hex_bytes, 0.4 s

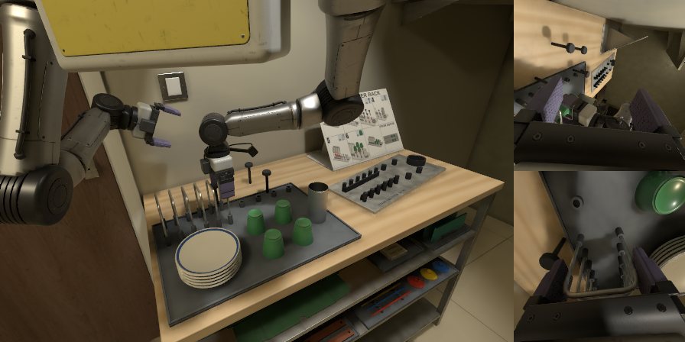R -123 357 628, 0 100 0, 44 0 -90, 85. L -280 208 746, 76 45 48, 44 -89 14, 94. Base. Camera 474, -3 45 89, 100 6 0

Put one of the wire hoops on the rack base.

99A84055E80080080034A800800800800800800000800800800
